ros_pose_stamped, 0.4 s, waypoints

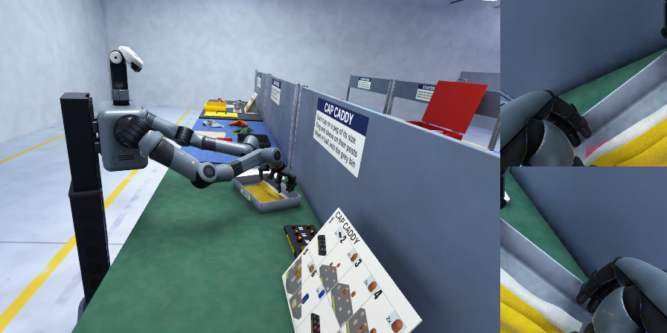R 763 -195 75, 0 1 -100, 100 2 0, 34, tips 17 22 123, 26 72 125, 6 72 124, -13 40 67. L 760 -10 72, -1 0 -100, -100 -3 1, 34, tips 17 -22 123, 26 -72 125, 6 -72 124, -13 -40 67. Base. Camera -12 -1338 665, 42 84 -33, 90 -43 6
right_pose: {position: {x: 0.7634, y: -0.1955, z: 0.0752}, orientation: {x: -0.699, y: -0.715, z: -0.001, w: 0.003}}
right_gripper: {position: 0.0343}
right_thumb: {thumb_x: 0.0171, thumb_y: 0.0216, thumb_z: 0.1233}
right_index: {index_x: 0.0258, index_y: 0.0723, index_z: 0.1245}
right_middle: {middle_x: 0.0056, middle_y: 0.0724, middle_z: 0.1243}
right_ring: {ring_x: -0.0131, ring_y: 0.0403, ring_z: 0.0668}
left_pose: {position: {x: 0.7601, y: -0.0099, z: 0.0722}, orientation: {x: 0.717, y: -0.697, z: -0.003, w: 0.002}}
left_gripper: {position: 0.0341}
left_thumb: {thumb_x: 0.0172, thumb_y: -0.0216, thumb_z: 0.1233}
left_index: {index_x: 0.0258, index_y: -0.0724, index_z: 0.1251}
left_middle: {middle_x: 0.0056, middle_y: -0.0720, middle_z: 0.1243}
left_ring: {ring_x: -0.0131, ring_y: -0.0403, ring_z: 0.0666}
base: {forward: 0.0000, left: 0.0000, turn_left: 0.000}

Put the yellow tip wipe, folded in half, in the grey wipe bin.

right_pose: {position: {x: 0.7603, y: -0.1964, z: 0.1252}, orientation: {x: -0.699, y: -0.715, z: -0.001, w: 0.003}}
right_gripper: {position: 0.0337}
right_thumb: {thumb_x: 0.0172, thumb_y: 0.0217, thumb_z: 0.1233}
right_index: {index_x: 0.0255, index_y: 0.0724, index_z: 0.1245}
right_middle: {middle_x: 0.0056, middle_y: 0.0729, middle_z: 0.1241}
right_ring: {ring_x: -0.0133, ring_y: 0.0398, ring_z: 0.0672}
left_pose: {position: {x: 0.7576, y: -0.0090, z: 0.1231}, orientation: {x: 0.717, y: -0.697, z: -0.003, w: 0.001}}
left_gripper: {position: 0.0343}
left_thumb: {thumb_x: 0.0171, thumb_y: -0.0217, thumb_z: 0.1233}
left_index: {index_x: 0.0259, index_y: -0.0724, index_z: 0.1251}
left_middle: {middle_x: 0.0056, middle_y: -0.0719, middle_z: 0.1243}
left_ring: {ring_x: -0.0133, ring_y: -0.0403, ring_z: 0.0667}
